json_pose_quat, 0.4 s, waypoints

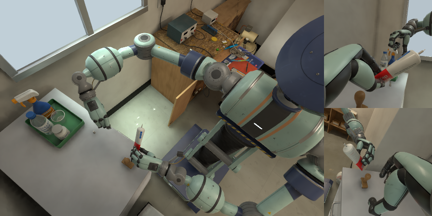R 458 -463 1055, -3 28 -96, 34 91 25, 32, tips 16 10 117, 17 72 108, 6 43 74, -10 40 66. L 438 -299 996, -10 -85 -51, -70 42 -57, 7, tips 15 -35 125, 20 -57 126, 5 -56 125, -13 -52 122. Camera 557 -120 1785, -39 -27 -88, -68 72 8
{"right": {"position": [0.458, -0.463, 1.055], "rotation": [0.040, -0.169, -0.975, -0.136], "gripper": 0.032, "thumb": [0.016, 0.010, 0.117], "index": [0.017, 0.072, 0.108], "middle": [0.006, 0.043, 0.074], "ring": [-0.010, 0.040, 0.066]}, "left": {"position": [0.438, -0.299, 0.996], "rotation": [0.227, 0.309, -0.813, 0.439], "gripper": 0.007, "thumb": [0.015, -0.035, 0.125], "index": [0.020, -0.057, 0.126], "middle": [0.005, -0.056, 0.125], "ring": [-0.013, -0.052, 0.122]}}

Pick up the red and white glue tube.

{"right": {"position": [0.482, -0.499, 1.019], "rotation": [0.024, -0.251, -0.964, -0.088], "gripper": 0.017, "thumb": [0.016, 0.022, 0.107], "index": [0.017, 0.068, 0.108], "ring": [-0.010, 0.040, 0.067]}, "left": {"position": [0.430, -0.292, 0.983], "rotation": [0.309, 0.378, -0.783, 0.387], "gripper": 0.000, "thumb": [0.017, -0.053, 0.119], "index": [0.021, -0.045, 0.121], "middle": [0.005, -0.055, 0.125], "ring": [-0.012, -0.049, 0.120]}}
